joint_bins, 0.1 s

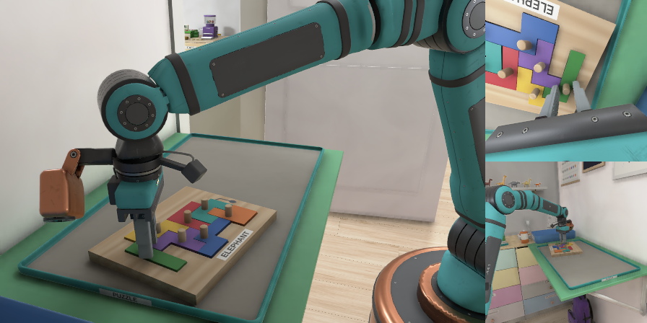R joints -27 22 84 0 75 21, 776 368 46, 0 0 -100, -12 99 0, 27. Camera 579 888 416, 8 -91 -40, -100 -9 0

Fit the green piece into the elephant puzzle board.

128 127 124 128 133 128 62
